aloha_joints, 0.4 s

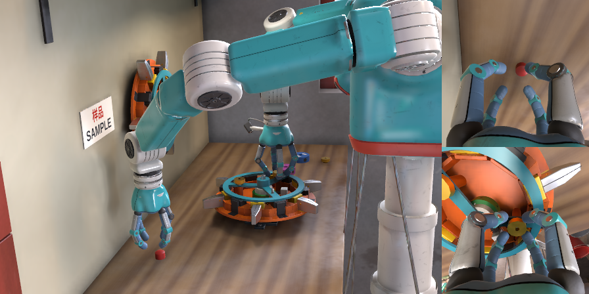R joints 74 42 -98 120 68 -68 -100, 310 -136 101, -1 0 -100, -95 -32 1, 33, tips 0 -23 123, 22 0 123, 0 23 123, -24 0 123. L joints 80 25 -111 58 -73 52 -75, 535 172 45, 0 -1 -100, -48 -88 1, 41, tips 0 27 123, 26 0 123, 0 -27 123, -27 0 123. Torso joints 573. Base. Camera 98 1233 592, 24 -93 -29, -97 -24 -5
[1.390, 0.444, -1.942, 1.006, -1.271, 0.912, -1.310, 0.32, 0.000, 0.027, 0.123, 0.026, 0.000, 0.123, 0.000, -0.027, 0.123, -0.027, 0.000, 0.123, 1.292, 0.724, -1.710, 2.100, 1.182, -1.183, -1.748, 0.26, 0.000, -0.023, 0.123, 0.022, 0.000, 0.123, 0.000, 0.023, 0.123, -0.024, 0.000, 0.123, 0.573, 0.000, 0.000, 0.000]

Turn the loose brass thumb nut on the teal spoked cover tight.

[1.390, 0.444, -1.942, 1.006, -1.270, 0.912, -1.311, 0.33, 0.000, 0.027, 0.123, 0.027, 0.000, 0.123, 0.000, -0.027, 0.123, -0.027, 0.000, 0.123, 1.412, 0.704, -1.841, 2.101, 1.214, -1.063, -2.658, 0.18, 0.000, -0.018, 0.123, 0.017, 0.000, 0.123, 0.000, 0.018, 0.123, -0.018, 0.000, 0.123, 0.573, 0.000, 0.000, 0.000]
